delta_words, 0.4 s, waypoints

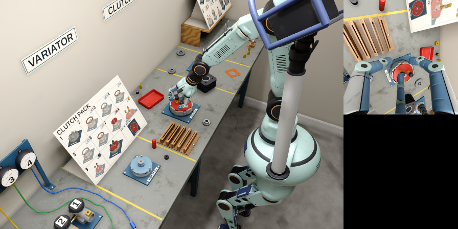R 32 939 1029, -38 92 12, -28 -24 93, 43, tips 0 -30 146, 26 15 147, -25 15 146. Base. Camera 1111, 0 71 71, 100 0 0

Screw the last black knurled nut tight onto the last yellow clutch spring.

R left 25 up 18 near 94 tipaway 13 ccw 39 tipleft 5 open 1t500500500i500501500m500501500 B500500500
